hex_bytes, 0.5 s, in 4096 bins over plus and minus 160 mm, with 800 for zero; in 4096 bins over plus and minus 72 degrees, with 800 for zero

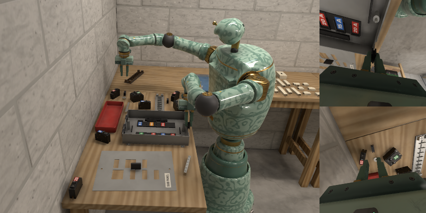R -203 648 1644, -1 100 -1, 100 1 -3, 24. L 173 703 1144, 0 94 -35, 100 0 0, 11. Base. Camera 1661, 2 47 88, 100 -4 0

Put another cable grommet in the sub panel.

800800800800800800C8C8167FC8467F6809804FFF800800800
